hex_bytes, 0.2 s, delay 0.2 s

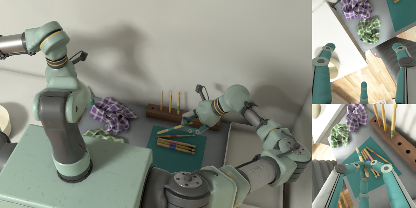R 114 1070 818, -63 76 14, 78 62 11, 6, tips 0 -10 146, 10 5 146, -10 6 146. L -279 889 787, 0 100 0, 97 0 -24, 142, tips 0 82 147, 71 -41 147, -71 -41 147. Camera 1205, 0 76 65, 100 0 0

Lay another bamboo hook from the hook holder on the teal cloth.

7C388985B8C685D94FFFF800800800800800800800800800800800800800800800000800800800800800800800800800
